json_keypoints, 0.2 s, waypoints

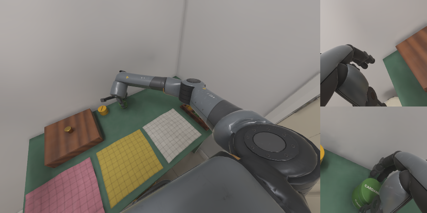R 689 -21 843, 4 -1 -100, 99 -9 4, 63, tips 17 7 124, 27 86 125, 6 86 125, -13 40 66. L 420 438 1059, 0 -1 -100, -96 -26 0, 96, tips 17 13 122, 29 -106 123, 6 -107 125, -18 -107 121. Base. Head -26 49. Camera 121 -34 1377, 59 -29 -75, -44 -90 0
{"right": {"points": [683.9, -20.8, 963.1, 647.6, -17.6, 841.4, 730.2, -25.3, 844.9], "thumb": [16.9, 6.7, 123.7], "index": [27.2, 86.3, 124.9], "middle": [5.6, 86.3, 124.7], "ring": [-13.1, 40.0, 66.3]}, "left": {"points": [420.1, 438.4, 1179.0, 363.9, 422.5, 1059.2, 475.9, 452.9, 1058.9], "thumb": [16.8, 12.6, 122.0], "index": [29.1, -106.0, 123.5], "middle": [5.6, -106.9, 124.6], "ring": [-18.0, -107.0, 121.0]}, "base": [0.0, 0.0, 0.000], "head": [-0.451, 0.851]}

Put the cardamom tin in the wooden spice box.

{"right": {"points": [683.1, -20.8, 956.2, 646.8, -17.6, 834.6, 729.6, -25.4, 838.1], "thumb": [16.6, 6.1, 123.8], "index": [27.4, 86.1, 124.9], "middle": [5.6, 86.1, 124.7], "ring": [-13.3, 39.9, 65.8]}, "left": {"points": [420.0, 438.2, 1179.1, 363.6, 423.0, 1059.3, 475.8, 452.4, 1058.9]}, "base": [0.0, 0.0, -0.001], "head": [-0.439, 0.850]}
